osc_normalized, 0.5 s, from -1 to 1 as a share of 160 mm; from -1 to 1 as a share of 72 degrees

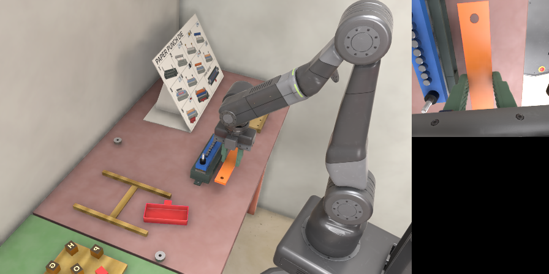R 402 12 85, 0 0 -100, -97 -23 0, 33. Base. Camera 18 801 908, 40 -65 -65, -82 -57 7

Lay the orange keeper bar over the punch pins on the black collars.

[0.494, -0.170, 0.253, 0.000, 0.000, 0.000, 0.98, 0.000, 0.000, 0.000]
